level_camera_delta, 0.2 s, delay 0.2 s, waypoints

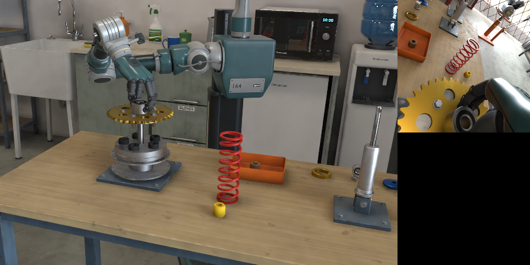R -150 332 1159, 0 100 -1, 79 -1 -61, 38, tips 14 18 124, 23 71 125, 5 72 125, -10 43 56, -22 42 51. Camera 539, 1 33 94, 100 -3 0

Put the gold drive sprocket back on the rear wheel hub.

R501522499500500500486t505544483i498477493m500477490r500500500l501499501
